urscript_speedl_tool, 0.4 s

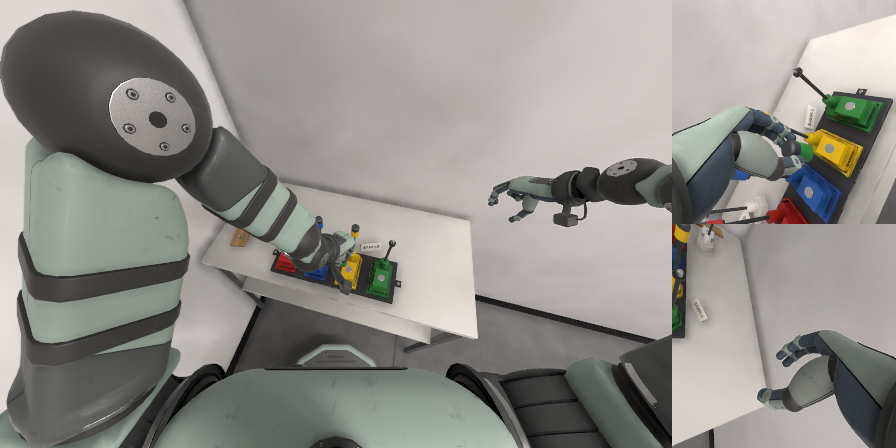R 398 424 326, 0 100 0, -43 0 90, 42, tips 13 12 104, 20 67 105, 5 66 105, -9 34 55. L 17 533 252, -1 100 0, -59 0 -81, 16, tips 13 -24 104, 20 -54 105, 5 -53 106, -8 -35 47. Base. Head 0 56. Camera 1556, 0 83 56, 100 0 0

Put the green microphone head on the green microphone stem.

speedl(in_tool([-0.001, 0.001, 0.001, 0.00, 0.00, 0.00]), a=5) # right
rq_move(122) # right
set_thumb([0.000, 0.000, 0.000]) # right
set_index([0.000, 0.000, 0.000]) # right
set_middle([0.000, 0.000, 0.000]) # right
set_ring([0.000, 0.000, 0.000]) # right
speedl(in_tool([0.135, -0.216, -0.070, 0.00, 0.00, 0.00]), a=5) # left
rq_move(251) # left
set_thumb([0.000, 0.000, 0.000]) # left
set_index([0.000, 0.000, 0.000]) # left
set_middle([0.000, 0.000, 0.000]) # left
set_ring([0.000, 0.000, 0.000]) # left
set_base([0.000, 0.000, 0.000])
set_head([0.00, 0.00])
